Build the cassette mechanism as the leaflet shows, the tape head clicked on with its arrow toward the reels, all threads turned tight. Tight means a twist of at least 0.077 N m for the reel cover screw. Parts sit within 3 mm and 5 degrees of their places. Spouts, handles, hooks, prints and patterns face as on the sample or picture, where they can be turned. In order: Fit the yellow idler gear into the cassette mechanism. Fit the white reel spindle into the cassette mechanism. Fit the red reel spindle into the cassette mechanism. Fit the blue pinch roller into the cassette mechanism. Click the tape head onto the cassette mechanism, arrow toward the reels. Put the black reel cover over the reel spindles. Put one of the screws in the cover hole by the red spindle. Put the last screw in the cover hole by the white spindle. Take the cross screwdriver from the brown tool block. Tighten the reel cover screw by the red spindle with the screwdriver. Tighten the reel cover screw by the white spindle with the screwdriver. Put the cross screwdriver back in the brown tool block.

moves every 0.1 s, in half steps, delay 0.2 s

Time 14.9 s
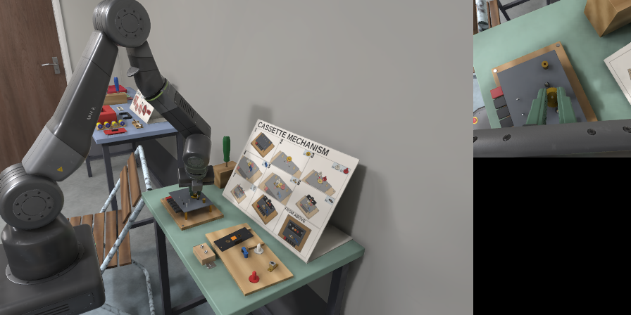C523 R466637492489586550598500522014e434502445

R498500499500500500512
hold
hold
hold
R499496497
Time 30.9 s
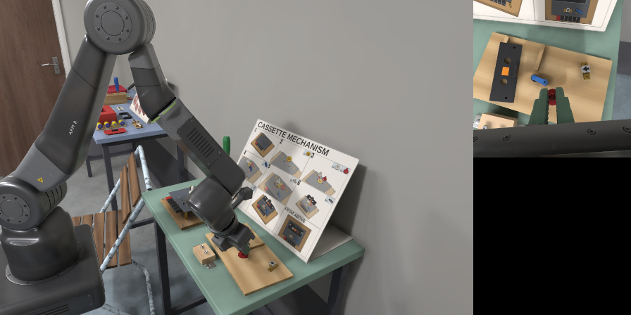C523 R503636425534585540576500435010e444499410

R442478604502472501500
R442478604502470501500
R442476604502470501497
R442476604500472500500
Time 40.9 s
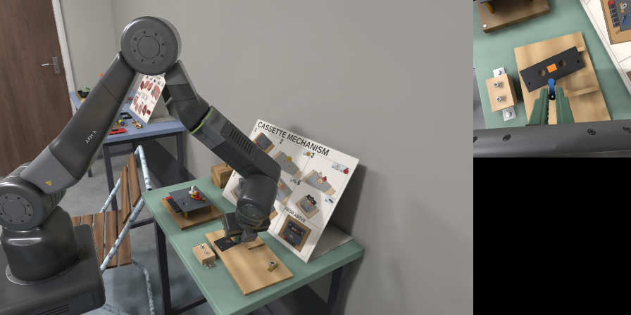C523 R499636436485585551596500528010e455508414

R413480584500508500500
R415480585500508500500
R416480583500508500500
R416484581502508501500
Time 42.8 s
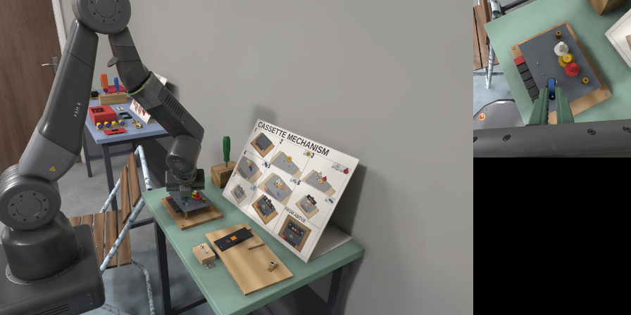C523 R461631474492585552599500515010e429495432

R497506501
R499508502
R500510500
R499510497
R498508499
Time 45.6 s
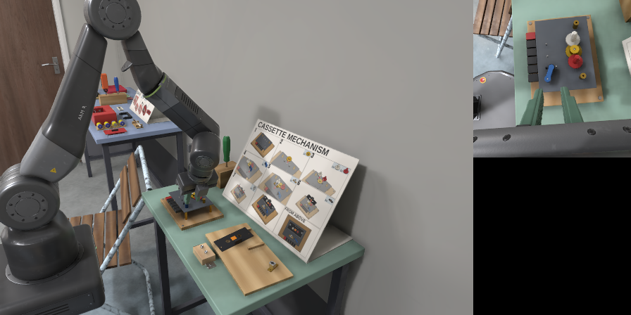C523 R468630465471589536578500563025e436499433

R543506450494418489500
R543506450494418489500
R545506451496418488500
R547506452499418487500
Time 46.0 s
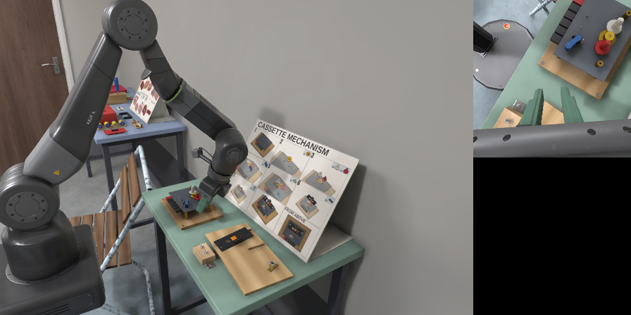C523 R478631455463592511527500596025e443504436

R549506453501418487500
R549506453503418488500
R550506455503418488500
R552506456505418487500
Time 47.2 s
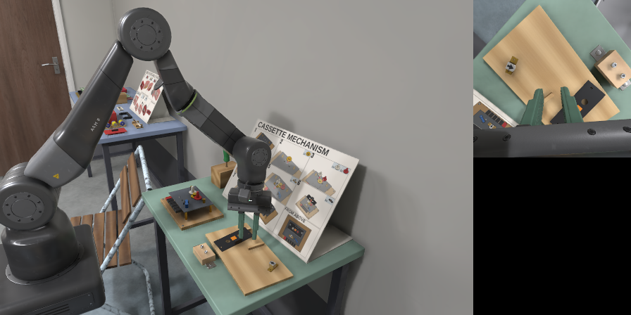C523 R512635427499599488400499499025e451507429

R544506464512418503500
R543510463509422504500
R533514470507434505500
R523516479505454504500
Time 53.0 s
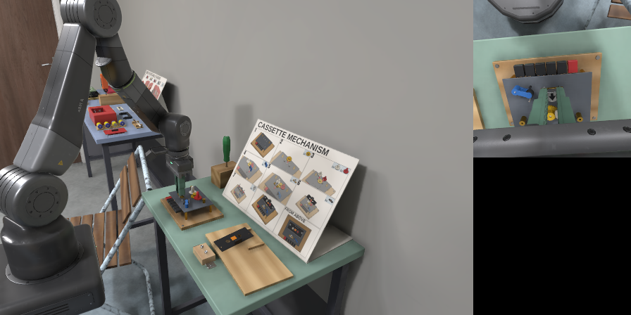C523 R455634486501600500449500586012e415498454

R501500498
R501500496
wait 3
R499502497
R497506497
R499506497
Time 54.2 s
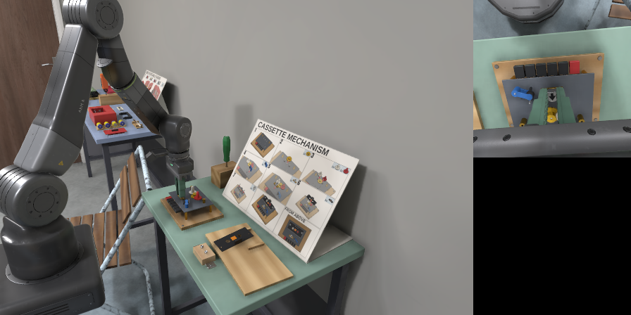C523 R455636485501600500449500586012e416499455

hold
hold
R499502497
R499506497
R499510497
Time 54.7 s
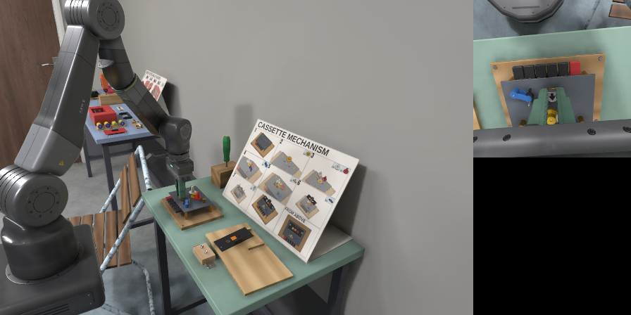C523 R455636485501600500449500586012e416499455

R499516497
R499522497
R499528497
hold
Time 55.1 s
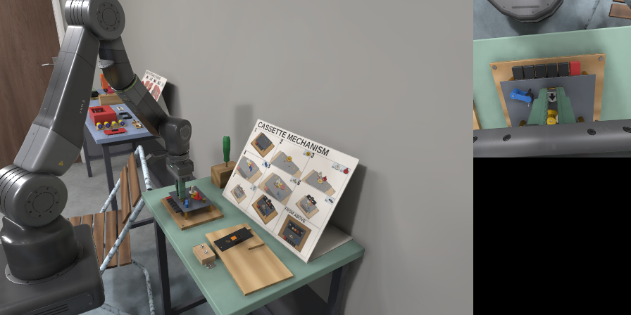C523 R455637485501600500448500586012e417499456

R499526497
R499518497499500502500
R499510497
hold
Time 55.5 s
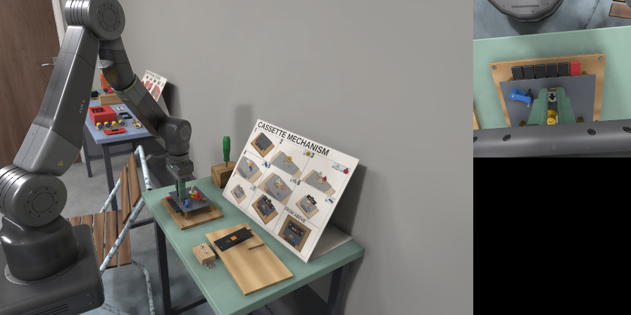C523 R455637485501600501448500586012e417499456

R499508497
hold
hold
R499504497
R499498497
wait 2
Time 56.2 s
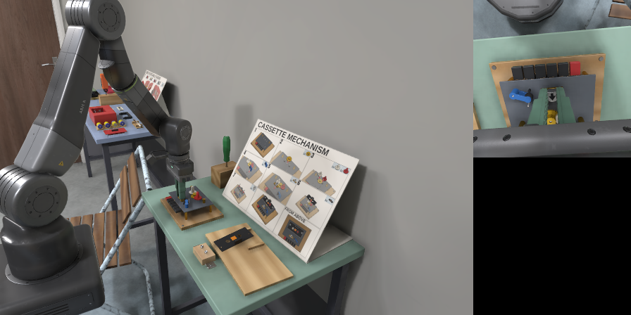C523 R455637485500600500448500586012e417499455

hold
R499498497500500500510
hold
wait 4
R501488496
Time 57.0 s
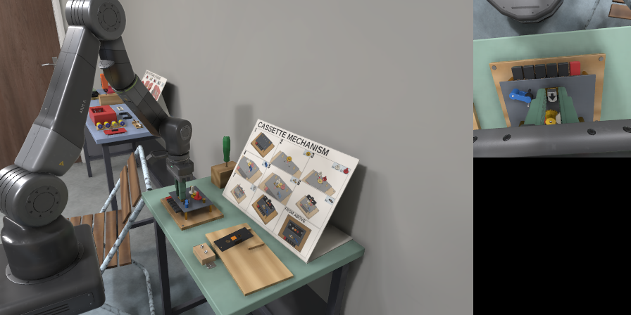C523 R455637485500600500448500586022e417499455

R505470493
R522464477502498501500
R550470449503496503500
R572486427505496504500
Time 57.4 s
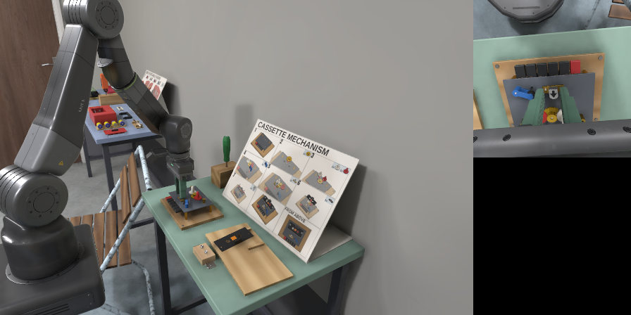C523 R456633484500600500448500586022e416497451

R581502420507496505500
R584512419507496503500
R584514417506494502500
R584514417505494504500
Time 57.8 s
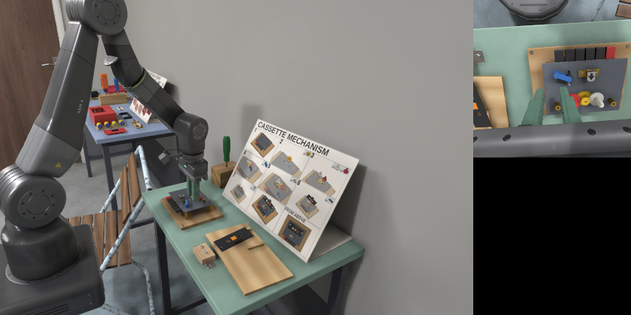C523 R471631469497600505446494584022e427497442

R582514418505496504500
R581516420506496502500
R578518423506496502500
R564520435505496504500
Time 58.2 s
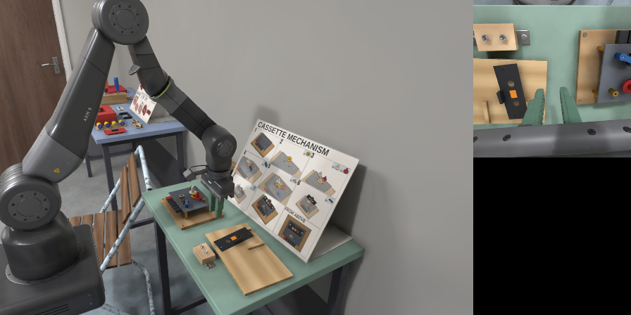C523 R490635452493599509443489581022e441502434

R541522456
R520518478
hold
R500500500
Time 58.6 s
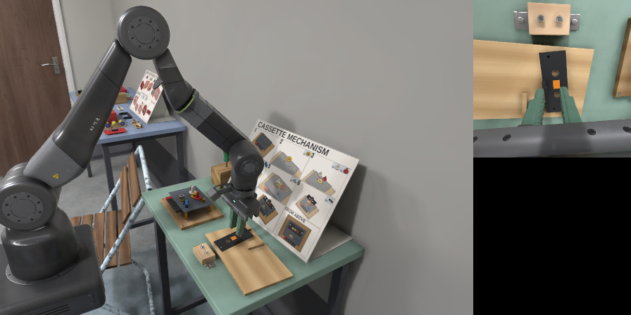C523 R502639440491599512441485579022e451508429

hold
hold
hold
hold
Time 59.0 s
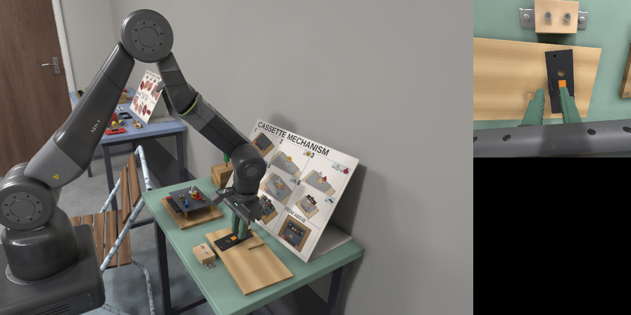C523 R503640440491599512441485580022e451508430

R497500501
hold
R497498501
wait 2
R498510499
R498520499
R498524499
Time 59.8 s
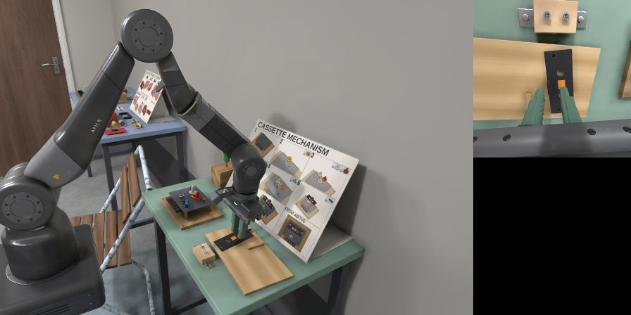C523 R502640440491599512441485580022e452508430

R497520501
R497516501501498498500
R498514499
R498508499500500500500
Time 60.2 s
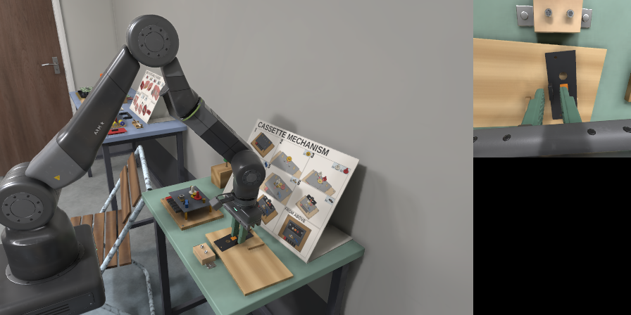C523 R502645440491599512441485580022e454511431

R500502500
hold
hold
R498498499500500500478
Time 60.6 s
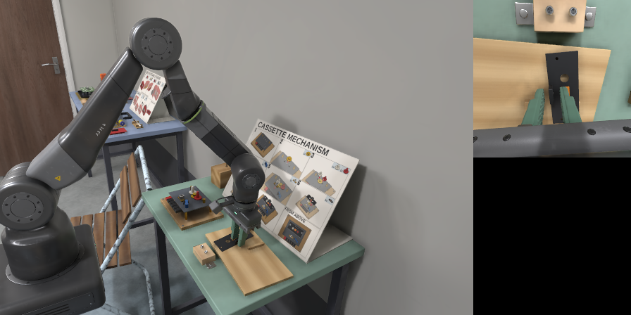C523 R502647440491599512441485579022e455511431

hold
hold
hold
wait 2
R497496501
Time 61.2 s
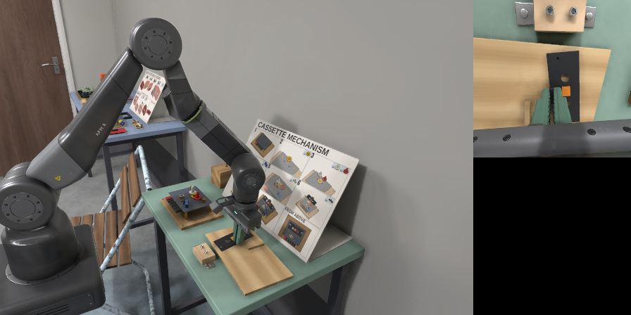C523 R502647440491599512441485579005e455511431

R493482508498494499500
R486466520499484497500
R469456546497462497500
R452450571495442496500
R443452589495430496500
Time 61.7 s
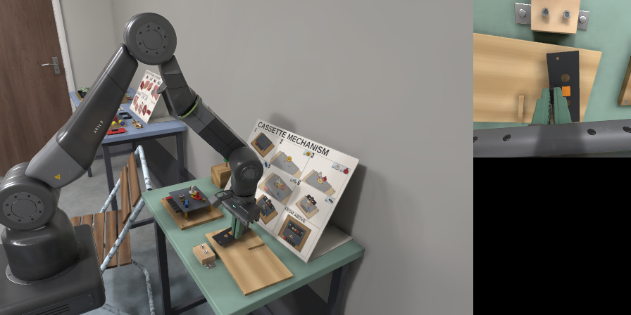C523 R499641445491599509430487570005e450507433

R440456592495424496500
R441460595496424494500
R441458595497424492500
R441458595498424493500
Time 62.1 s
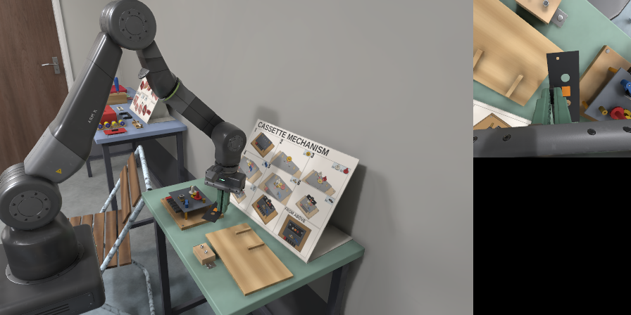C523 R487631465492600500403493523005e435502443

R442462593500424494500
R444478592500426494500
R449498585502434494500
R467522556501458496500
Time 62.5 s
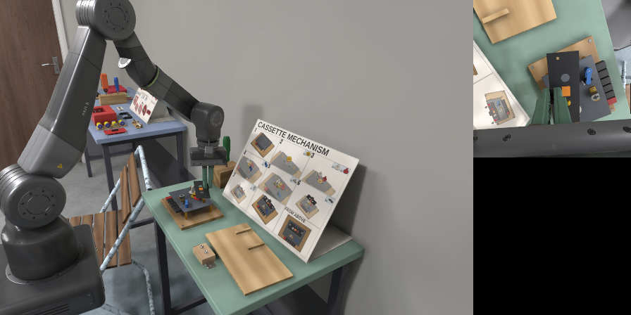C523 R475624485499600497406498467005e423499450

R485534522503482499500
R497524503
hold
R500498496501500498500
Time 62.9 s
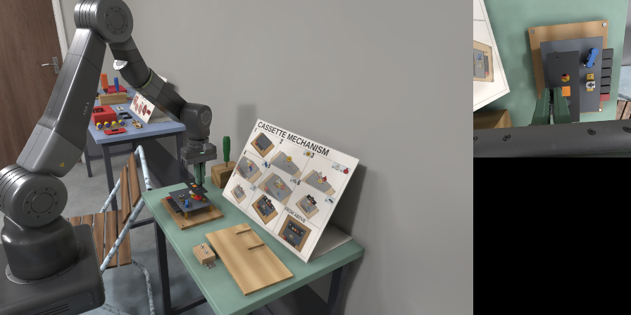C523 R470629493501600498414500449005e422501456

hold
R499498497500500500500
hold
R501502498
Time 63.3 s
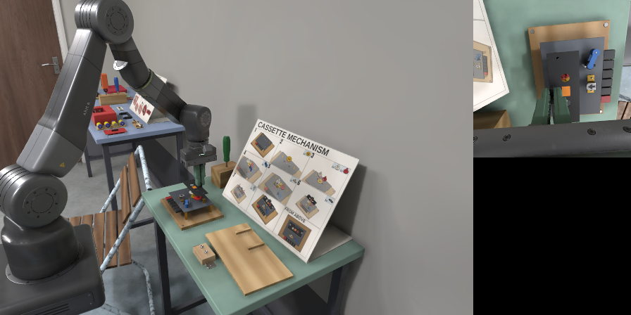C523 R470629493502600498414500449005e421501456

R503504499
R501506498
R499506497
R499506497
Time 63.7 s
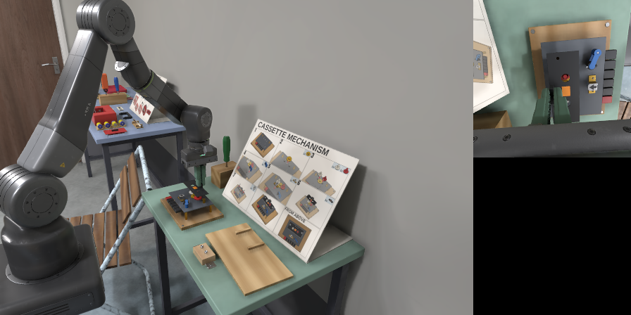C523 R471630493502600498414500449005e422502456

R499504497
hold
hold
hold
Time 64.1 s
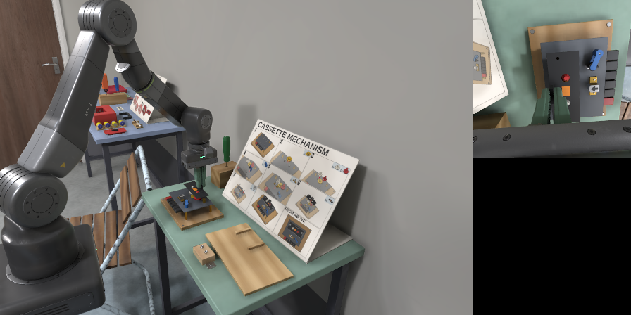C523 R471631493502600498414500449005e423502457

hold
hold
R500498496
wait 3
R498506499
R498512499
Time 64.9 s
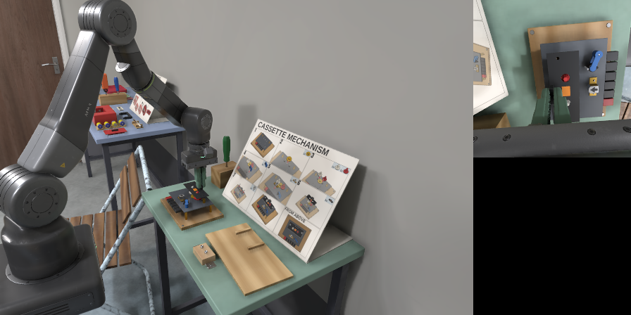C523 R471631493502600498414500449005e423502457

R498514499
R499512497
R499506497
hold
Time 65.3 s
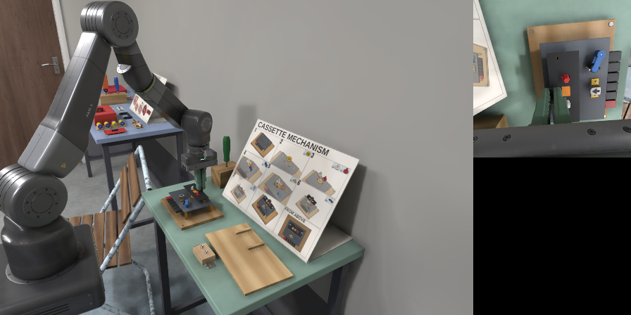C523 R471634493502600498414500449005e424504458

hold
R501500498500500500514
hold
hold
R498500499
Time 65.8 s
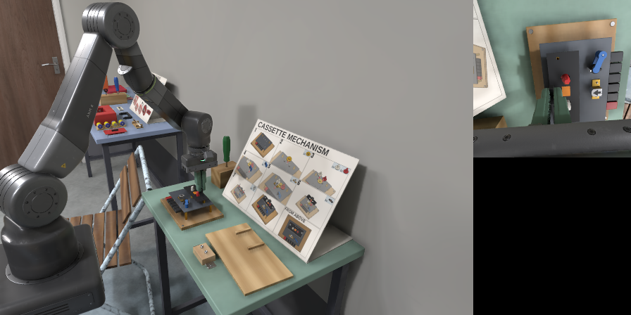C523 R471634493501600497414500449005e424504459

hold
hold
R499494497
R499480497
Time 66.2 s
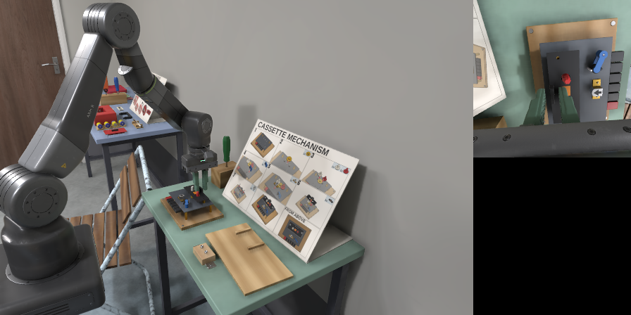C523 R471635493501600497414500449019e424504459

R498460493
R501438475500496500500
R507430449502492501500
R512456421502488501500
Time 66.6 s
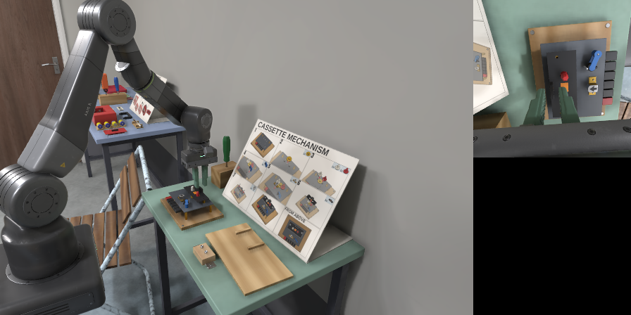C523 R471627491502600497415500448019e421500454

R513496397500486500500
R516520388500484500500
R516528388502482501500
R514530387502482501500
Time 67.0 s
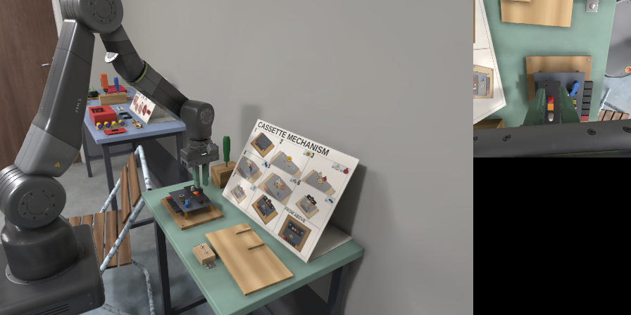C523 R474623471501600499421500439019e421495442

R514530387500482500500
R514530389500484500500
R515532392500484500500
R514534394500484500500
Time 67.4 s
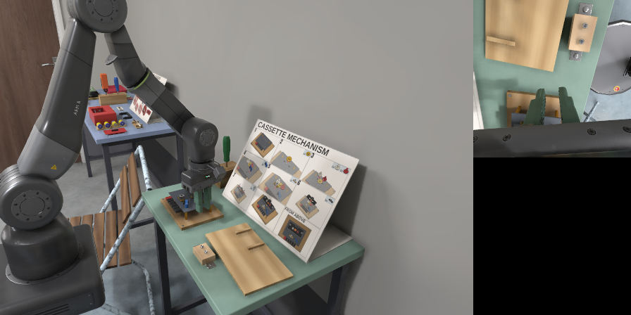C523 R478630447501600500429501429019e428494434

R512534404500484500500
R508532430498488499500
R505526459498494499500
R500516483
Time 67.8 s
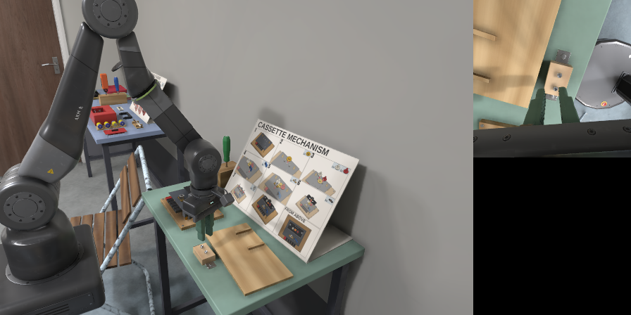C523 R480638427500600501437501422019e437497427

R500504496
hold
hold
hold
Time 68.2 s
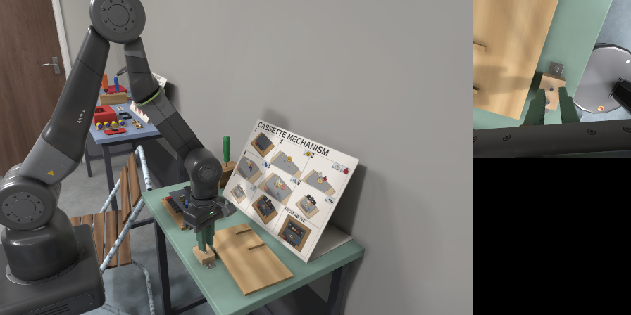C523 R481640425500600500438501422019e439498426

hold
R499500502
hold
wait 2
R496512500
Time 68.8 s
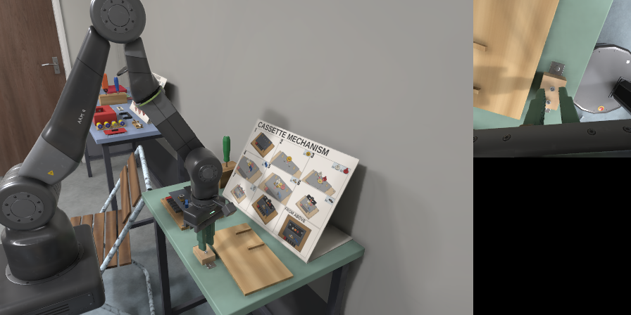C523 R481640425500600500438500422019e439498427

R496524500
R498526499499498502500
R500518500
R498510499500500500500
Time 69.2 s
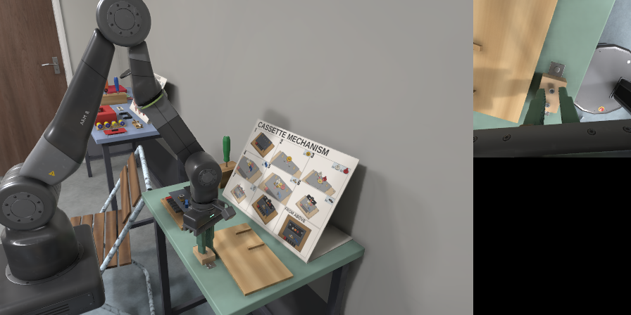C523 R481644425500600500438500421019e442501428

hold
hold
hold
R498498499500500500481
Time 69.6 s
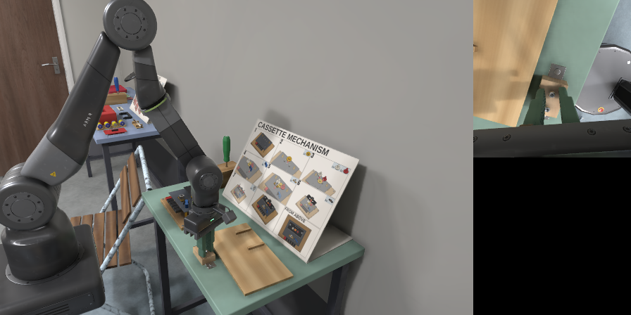C523 R481645425500600500438500421019e444502429

hold
hold
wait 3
R498488499
R497468501
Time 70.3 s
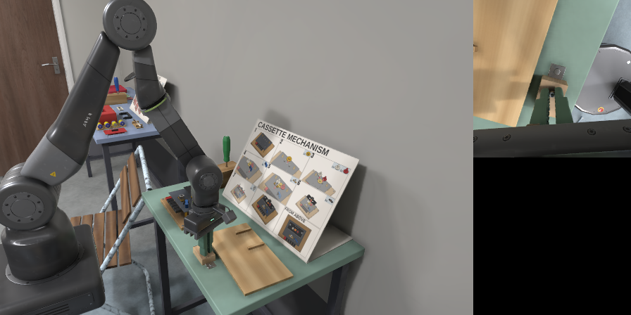C523 R481645425500600500438500421008e444502428

R497438507501496498500
R498408516500488500500
R495400541500472500500
R489416571500452500500
